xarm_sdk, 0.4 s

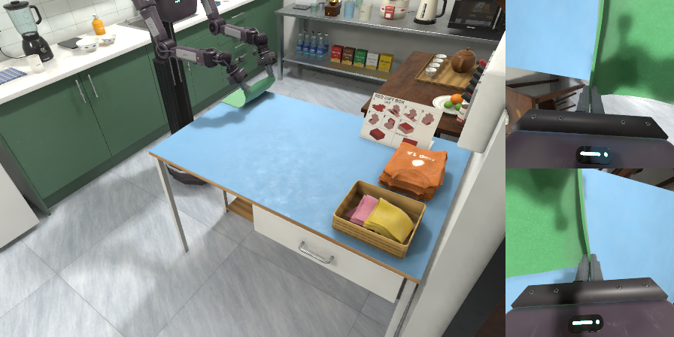R 648 -117 903, 46 20 -86, 88 -1 47, 3. L 651 110 903, 46 -21 -86, -88 0 -47, 3. Base. Camera 1709 -1427 1739, -49 60 -63, 81 59 -6
right.set_servo_cartesian([648.4, -117.0, 903.0, 151.4, -10.3, 95.2])
right.set_gripper_position(24)
left.set_servo_cartesian([651.3, 109.9, 902.7, -151.4, -10.8, -95.7])
left.set_gripper_position(23)
base.move(0.0, 0.0, 0.0)

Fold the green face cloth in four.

right.set_servo_cartesian([607.7, -118.8, 920.0, 155.4, -10.8, 94.4])
right.set_gripper_position(1)
left.set_servo_cartesian([610.5, 108.2, 920.0, -155.3, -11.1, -94.9])
left.set_gripper_position(0)
base.move(0.0, -0.2, 0.0)
